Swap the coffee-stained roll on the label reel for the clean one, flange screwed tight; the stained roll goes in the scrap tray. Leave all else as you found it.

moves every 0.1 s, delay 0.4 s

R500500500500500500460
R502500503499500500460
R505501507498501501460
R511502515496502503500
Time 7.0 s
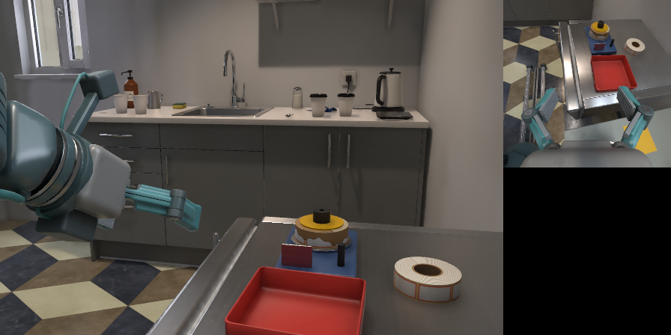C513 R474544367538557573591488461096e428519324

R517503524494502505462
R525503535491503507500
R531505543489504509500
R535505549487505510500
R536506551486505510500
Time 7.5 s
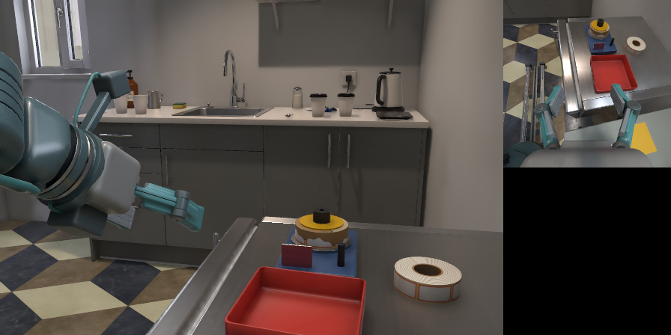C513 R476544370538560571591489461072e430518326

R536505551486505510500
R536506551486505510500
R536505551486505511500
R536506552486505511500
R536505552485505511500
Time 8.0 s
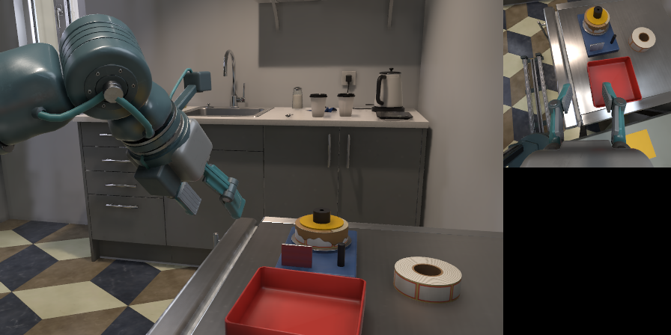C513 R489546389533576556590493457052e446511348

R536505551485505510500
R537505551486505510500
R537506551486505510500
R536505551486505511500
R536505552486505511500
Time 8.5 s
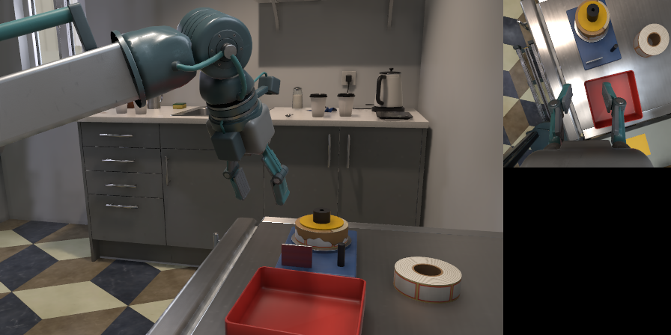C513 R505549411523590536587498451052e468505378

R536505551486505510500
R536506551486505510500
R531512544488504508500
R523521533492503506500
R513525519495502504500
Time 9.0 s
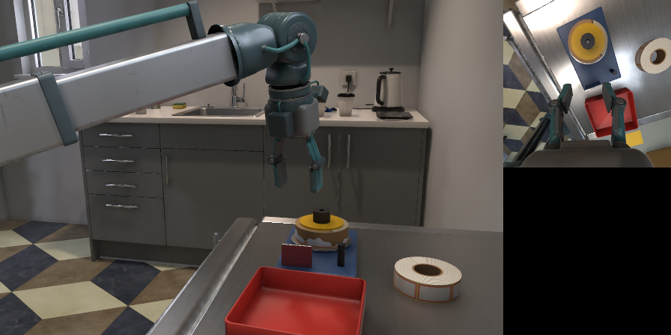C513 R521551434510598515583500444052e492501410

R506523508
R502514503
hold
R500503500
hold
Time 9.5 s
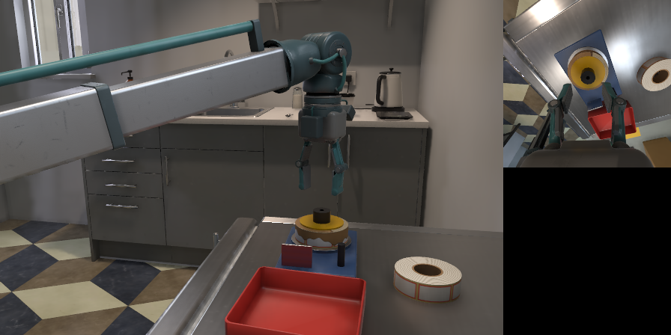C513 R531558449500600500580500440052e510505435

hold
hold
R500505500500502500500
R500510500500504500500
R501517499500507500500
R501520499500508500500
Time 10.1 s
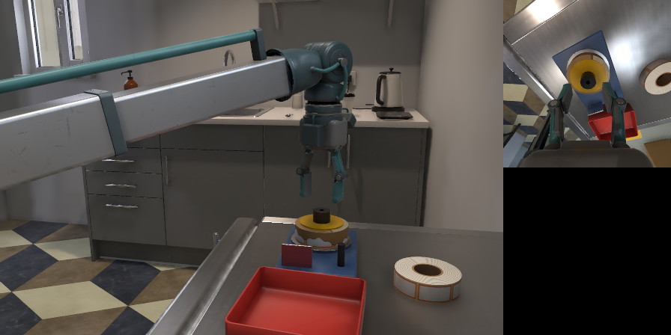C513 R531561449500600500580500440052e511509436

R501520499500508500500
R501517500500507500500
R500511500
hold
hold
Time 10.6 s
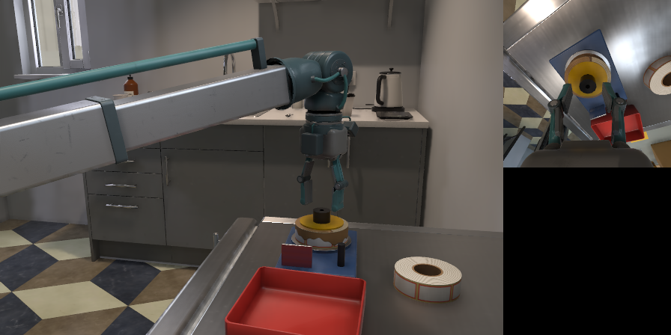C513 R532566449500600500576500435052e511513436

R500500500500500500460
R500500500500500500460
R500500500500500500460
R500500500500500500460
R500500500500500500460
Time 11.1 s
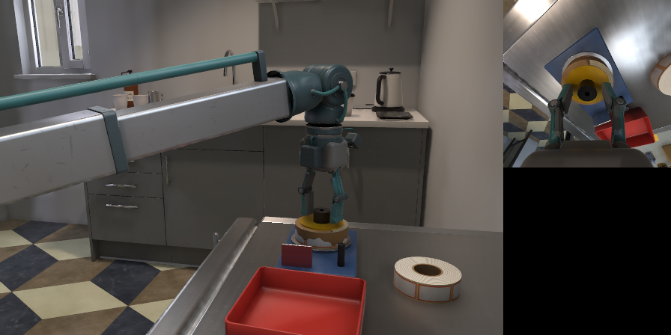C513 R532570449500600500572500430052e511517436

R500500500
hold
hold
hold
hold
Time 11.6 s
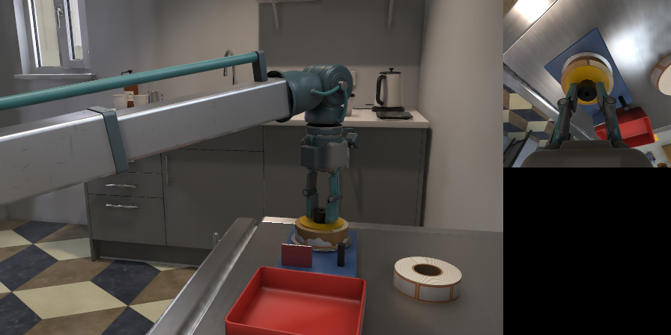C513 R532570449500600500572500430030e511517436

R500500500500477500500
R500500500500454500500
R500500500501436500500
R500499500501430500500
R500499500501429500500
R500499500501429500500
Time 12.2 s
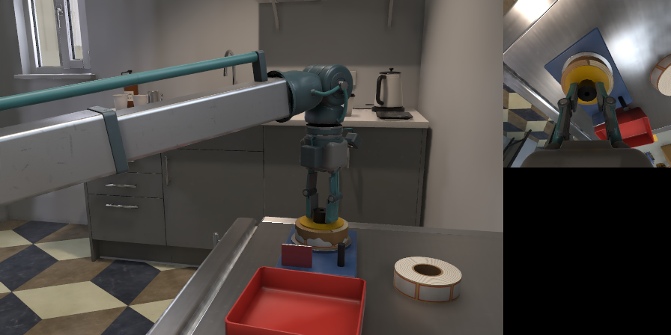C513 R532570449500600500575500434030e511517436

R500499500501430500500
R500499500501430500500
R500499500501429500500
R500499500501429500500
R500499500501429500500
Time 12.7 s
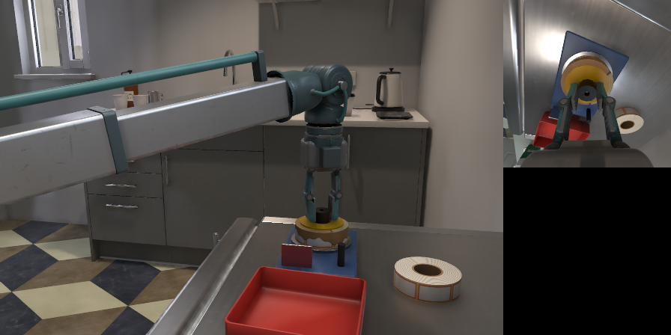C513 R532570449500600499596500527029e511517436

R500499500500430500500
R500498500500430500500
R500498500500430500500
R500498500500430500500
R500498500500429500500
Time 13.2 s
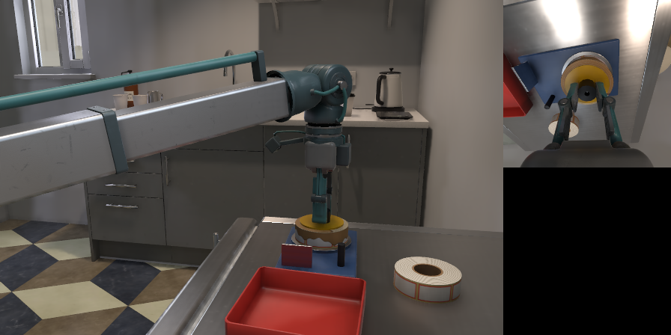C513 R532570449500600500525500597029e511517436

R500498500500429500500
R500498500500429500500
R500498500500430500500
R500498500500430500500
R500498500500430500500
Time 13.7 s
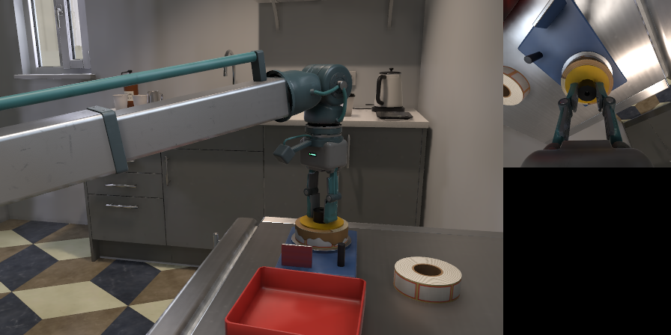C513 R532570449500600500429500570029e511517435

R500497500500430500500
R500497500500429500500
R500497500500429500500
R500497500500429500500
R501497500500430500500
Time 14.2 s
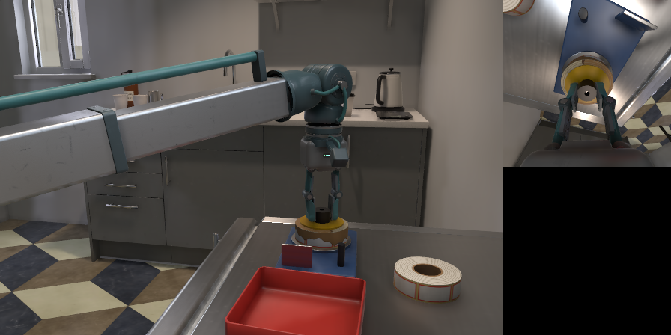C513 R532570449500600500403500474029e511517435

R501497500500430500500
R501497500500434500500
R501497500500453500500
R500497500500475500500
hold
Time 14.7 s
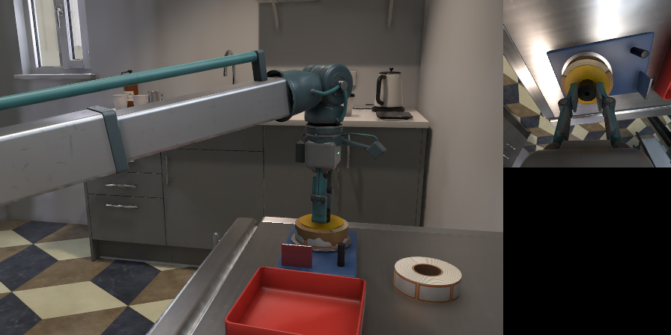C513 R532570449500600500474500403029e511517435

hold
hold
hold
R500499500
hold
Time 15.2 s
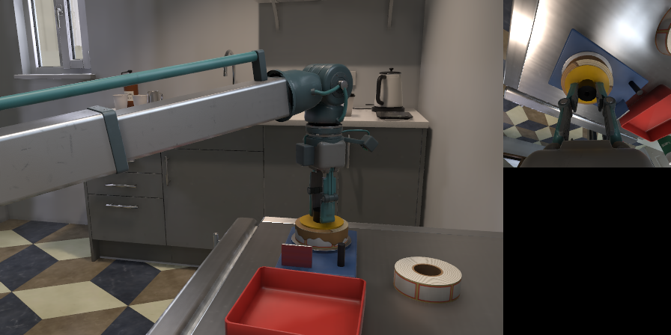C513 R532570449500600500535500406029e511517435

hold
hold
R500500500
hold
hold
hold
R500500500500500500513
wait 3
R500500500500505500500
R500498500500525500500
R500497500500547500500
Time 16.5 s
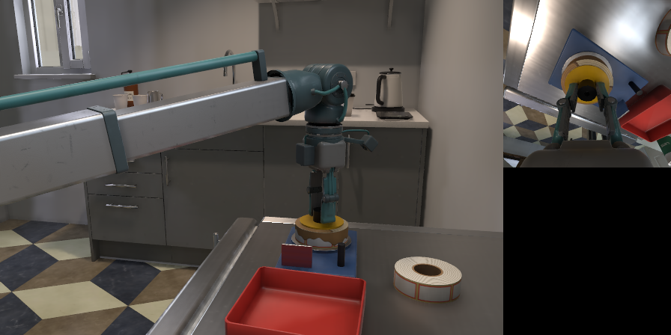C513 R532570449500600500536500407037e511517436

R500498500500563500500
R500499500500569500500
R500500500500570500500
R500500500500570500500
R500500500500570500500
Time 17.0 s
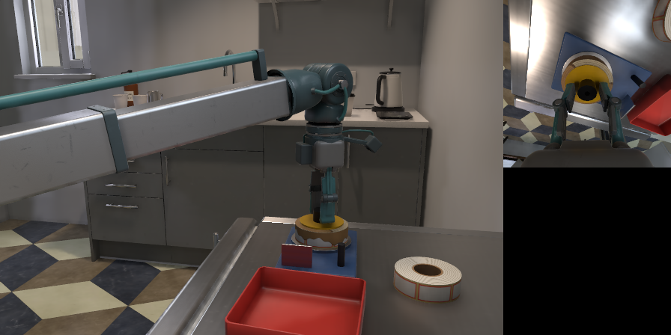C513 R532569449500600500512500401042e511516435

R500501500500570500500
R500501500500570500500
R500501500500570500500
R500500500500571500500
R500500500500571501500
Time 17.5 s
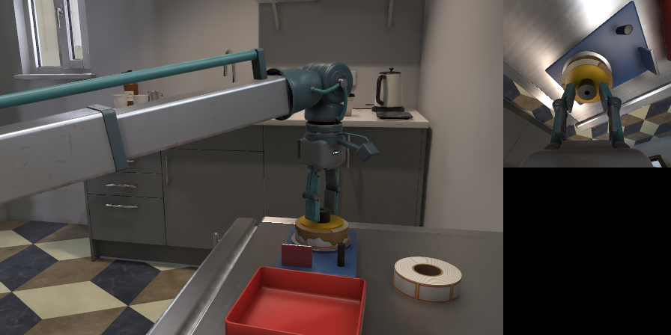C513 R532569449500600500421500438042e511516435

R500500500500571501500
R500500500500570501500
R500500500500570500500
R500500500500570500500
R500500500500570500500
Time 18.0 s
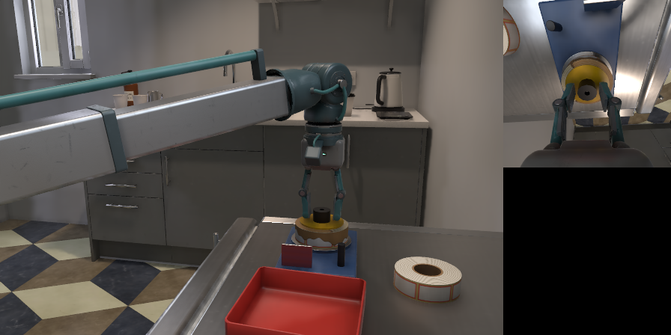C513 R532569449500600500407500537042e511516435

R500500500500570500500
R500500500500570500500
R500500500500571500500
R500501500500571500500
R499501500500570500500
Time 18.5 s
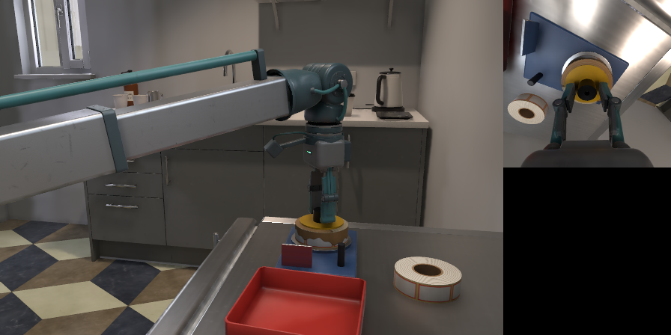C513 R532569449500600500485500599042e511516435

R499501500500570501500
R500500500500570500500
R500500500500571500500
R500500500500570500500
R500500500500570500500
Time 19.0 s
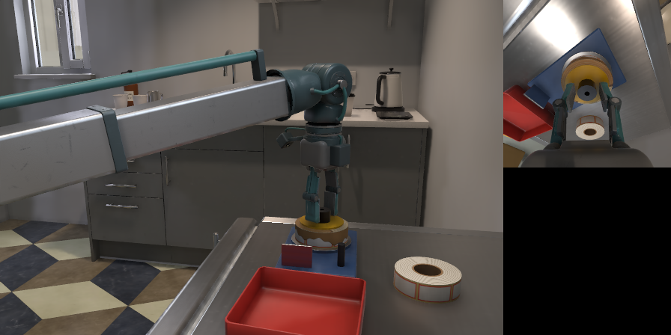C513 R532570449500600500578500562042e511517435

R500500499500565500500
R500500499500545500500
R500500500500523500500
hold
hold
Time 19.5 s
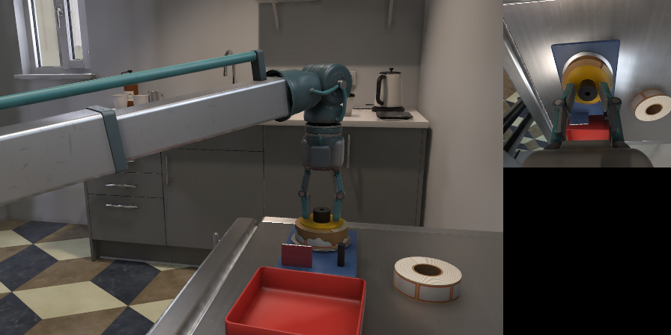C513 R532570449500600500593500464042e511517435

hold
R500500500500500500460
R500500500500500500460
R500500500500500500460
R500500500500500500462
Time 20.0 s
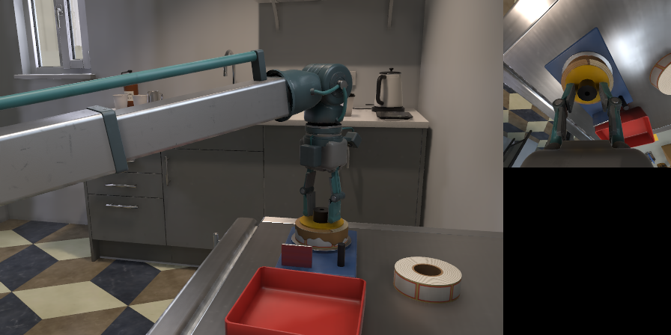C513 R532570449500600500572500430042e511517435

hold
hold
hold
R500500500500485500500
R500500500500463500500
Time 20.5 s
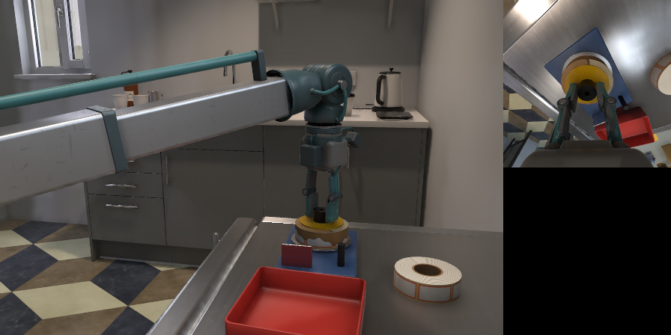C513 R532570449500600500572500430031e511517435

R500500500500443500500
R499500500500434500500
R499500500500431500500
R499499500500430500500
R499499500500429500500
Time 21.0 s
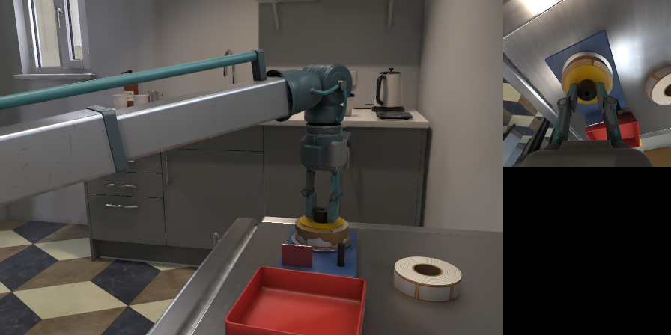C513 R532570449500600500587500450031e511517435

R499499500500429500500
R499499500500430500500
R499499500500430500500
R499499500500430500500
R499499500500429500500
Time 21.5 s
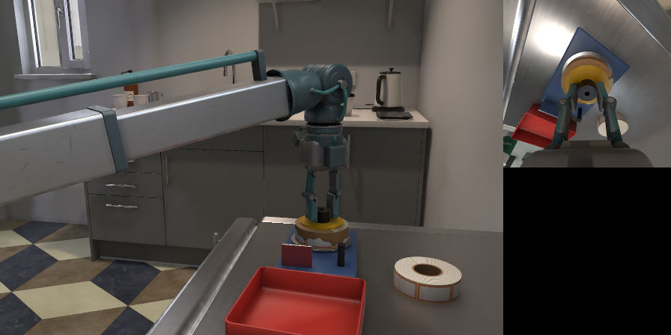C513 R532570449500600500588500548031e511517435

R499499500500429500500
R499499500500429500500
R499498500500430500500
R499498500500430500500
R499498500500430500500
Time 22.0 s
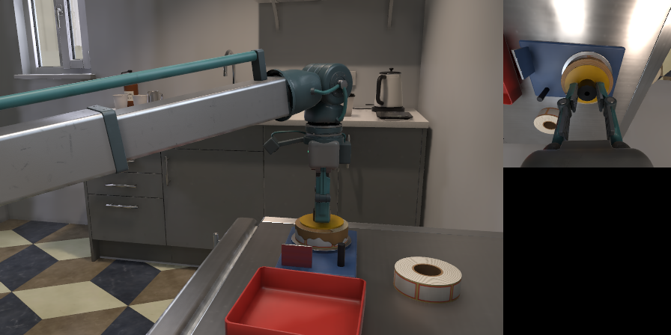C513 R532570449500600500502500600031e511517435

R499498500500430500500
R499498499500430500500
R499498499500429500500
R499498499500429500500
R499498499500429500500
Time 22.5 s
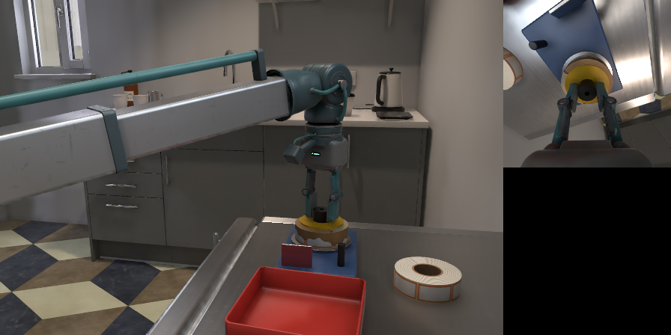C513 R532570449500600500415500552031e511516435

R499498500500430500500
R499497500500430500500
R499497500500430500500
R500497499500430500500
R500497499500429500500
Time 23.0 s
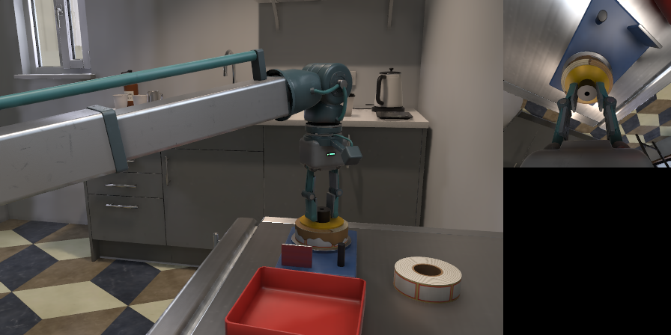C513 R532569449500600500412500452031e511516435

R500497499500430500500
R500497500500444500500
R500497500500467500500
R499497500500486500500
hold
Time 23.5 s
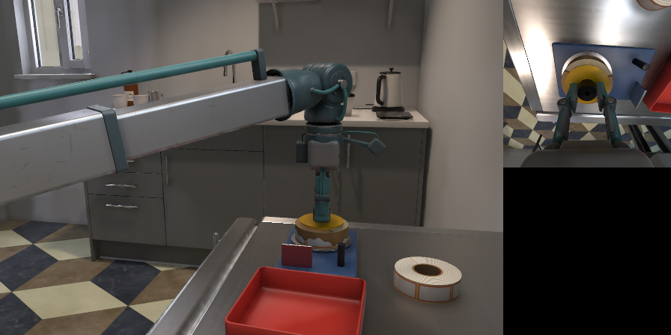C513 R532569449500600500497500400031e511516435

hold
hold
R499499500
hold
hold
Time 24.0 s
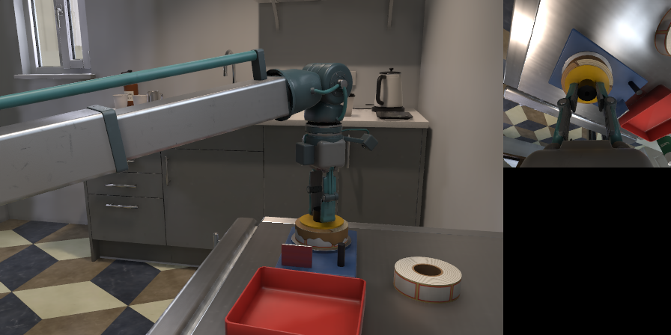C513 R532569449500600500536500407031e511516435

hold
R500500500
hold
hold
hold
R500500500500500500511
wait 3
R500500500500501500500
R500499500500517500500
R500498500500539500500
R500498500500558500500
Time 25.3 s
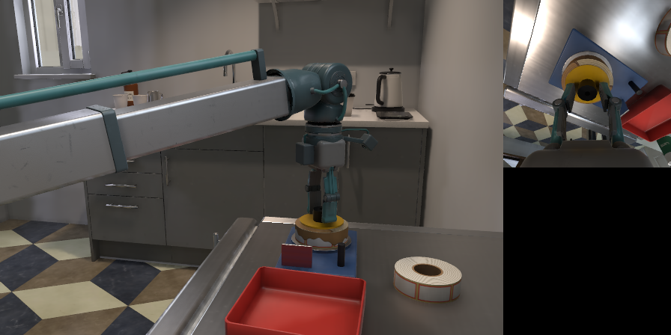C513 R532569449500600500536500407042e511516435

R500498500500567500500
R500499500500570500500
R500500500500570500500
R500501500500570500500
R500501500500570500500
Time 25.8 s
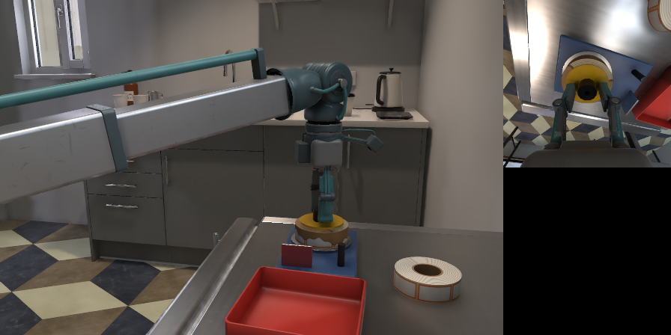C513 R532569449500600500501500400042e511516435

R500500500500570500500
R500500500500570500500
R500500500500571500500
R500500500500571500500
R500500500500571501500
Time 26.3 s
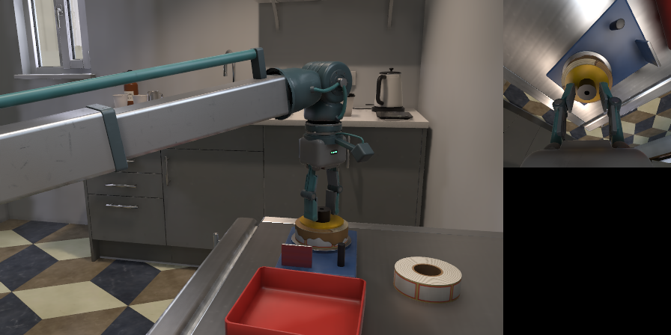C513 R532569449500600500414500449042e511516435

R500500500500570501500
R500501500500570500500
R500501500500570500500
R500501500500570500500
R500500500500570500500
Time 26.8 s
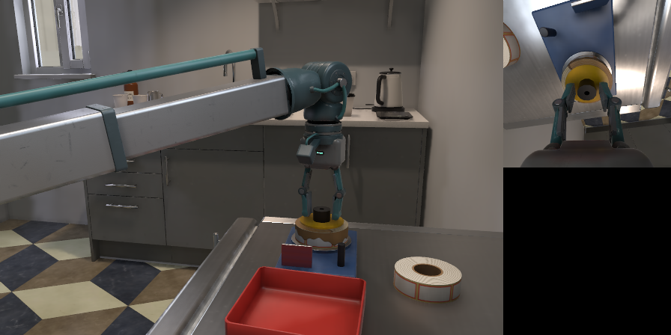C513 R532569449500600500413500549042e511516435

R500500500500571500500
R500500500500571500500
R500500500500570500500
R500500500500570500500
R500500500500570500500
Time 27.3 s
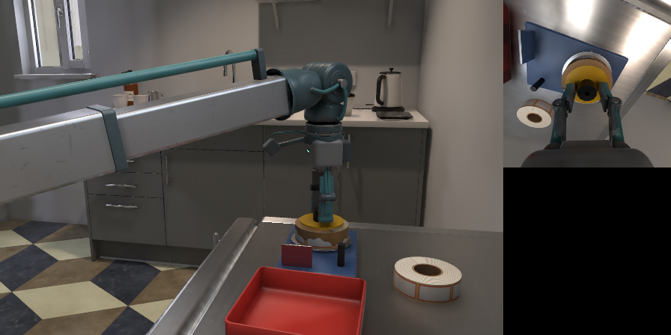C513 R532569449500600500498500600042e511516435

R500500500500571500500
R500500500500571500500
R500501500500570500500
R500501500500570500500
R500501500500569500500
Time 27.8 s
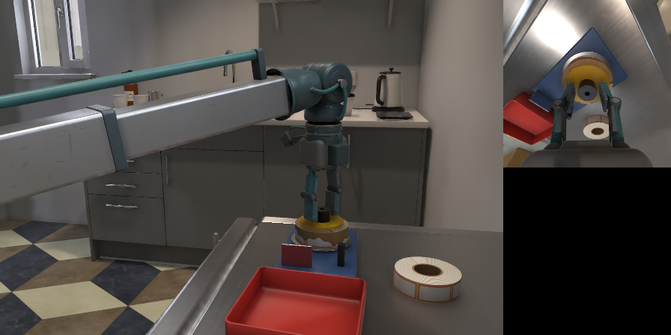C513 R532569449500600500585500552042e511516435

R500500500500554500500
R500500500500531500500
hold
R500500500500503500500
hold
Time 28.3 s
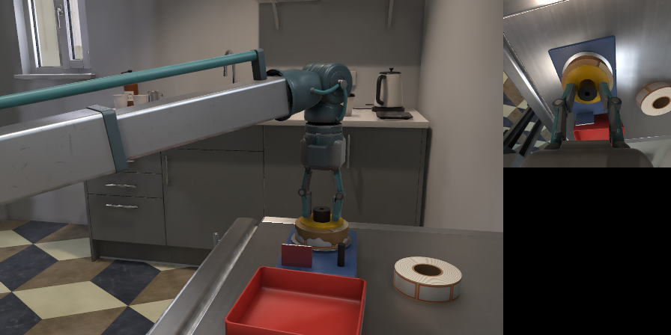C513 R532569449500600500588500452042e511516435

hold
R500500500500500500460
R500500500500500500460
R500500500500500500460
hold
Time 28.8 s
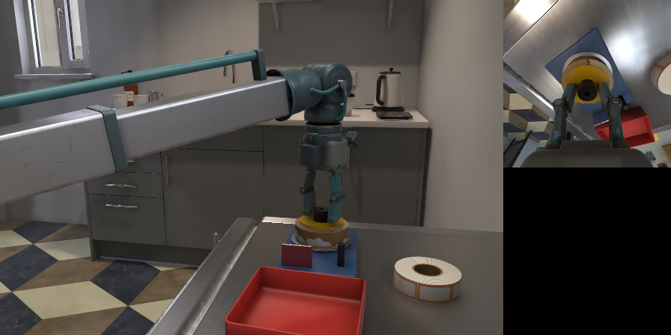C513 R532569449500600500572500430042e511516435

hold
hold
R499500500500493500500
R499499500500472500500
R499499500500450500500
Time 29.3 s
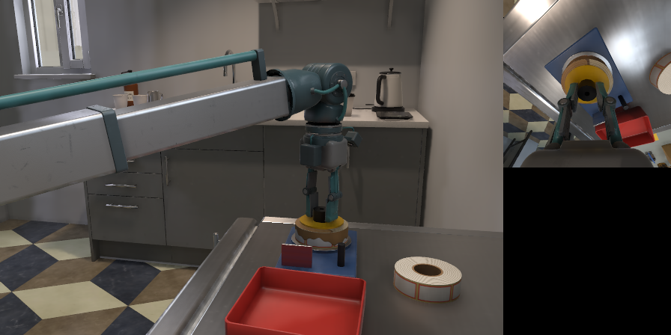C513 R532569449500600500572500430030e511516435

R499499500500436500500
R499499500500431500500
R499499500500430500500
R499499500500430500500
R499499500500430500500
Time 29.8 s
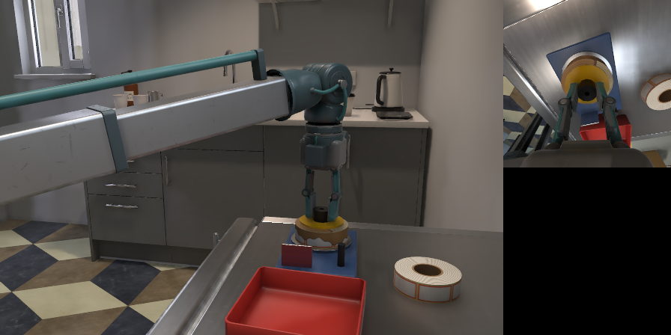C513 R532569449500600500592500460029e511516435

R499499500500430500500
R499499500500429500500
R499498500500429500500
R499498500500429500500
R499498500500430500500
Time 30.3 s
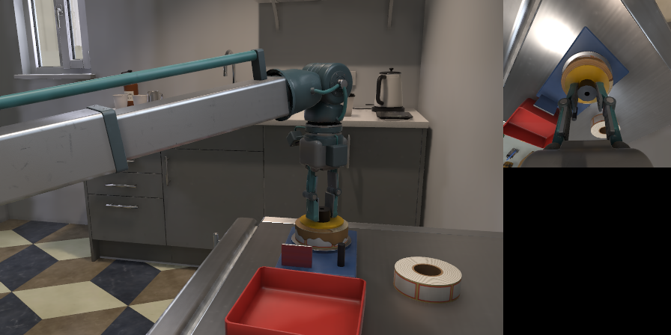C513 R532569449500600500581500559029e511516435

R499498500500430500500
R499498500500430500500
R499498500500429500500
R499498500500429500500
R499498500500429500500
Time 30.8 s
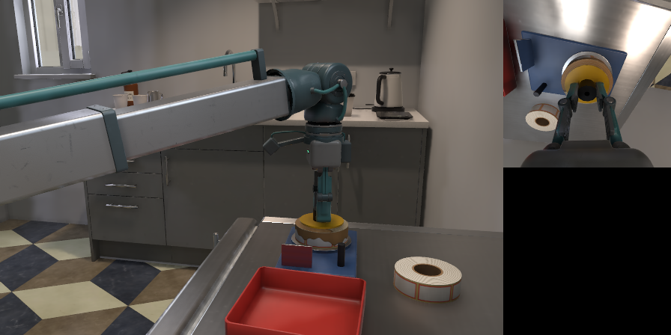C513 R532569449500600500490500599029e511516435

R499498500500430500500
R499497500500430500500
R499497500500430500500
R499497500500430500500
R499497500500429500500
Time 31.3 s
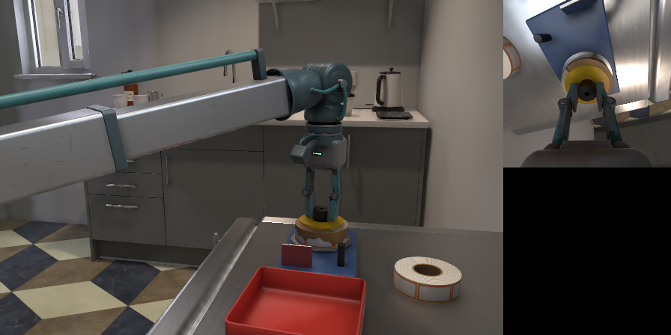C513 R532569449500600500409500541029e511516435

R499497500500429500500
R499497500500429500500
R499497500500430500500
R499497500500430500500
R499497500500430500500
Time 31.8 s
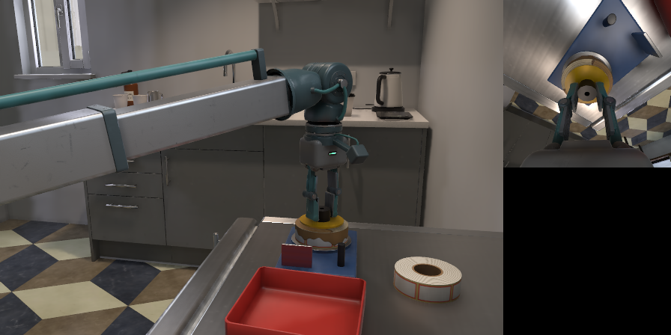C513 R532569449500600500419500442029e511516435

R499497500500436500500
R499497500500457500500
hold
hold
hold
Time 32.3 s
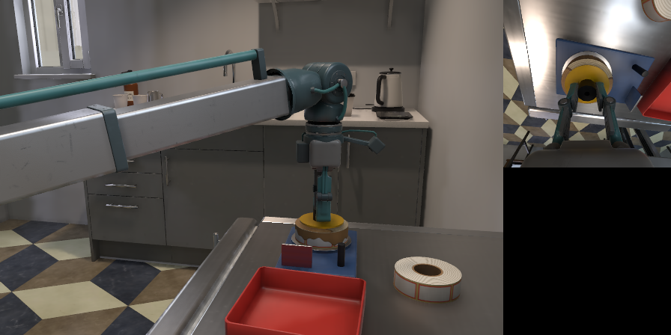C513 R532569449500600500509500400029e511516436

hold
R499499500
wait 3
R500500500500500500500
hold
hold
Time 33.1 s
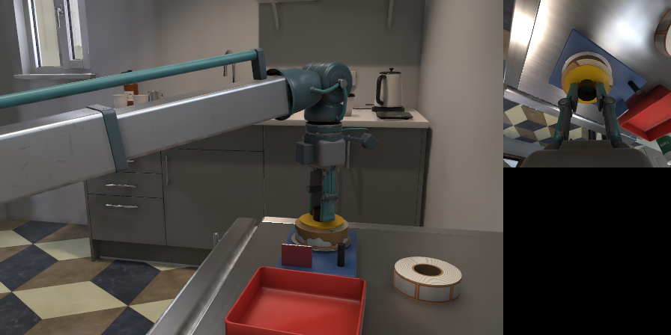C513 R532569449500600500536500407029e511516436

hold
R500500500500500500513
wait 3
R500500500500502500500
R500499500500519500500
R500497500500542500500
R500497500500560500500
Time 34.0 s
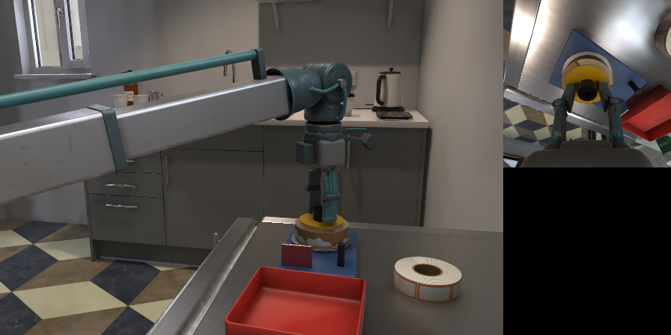C513 R532569449500600500536500407042e511516436

R500498500500567500500
R500500500500569500500
R500501500500570500500
R500501500500571500500
R500500500500571500500
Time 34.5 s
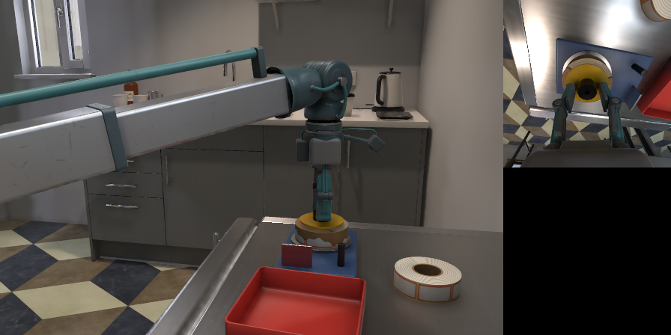C513 R532568449500600500488500401042e511516436

R500500500500570500500
R500500500500570500500
R500500500500570500500
R500500500500570500500
R500500500500570500500
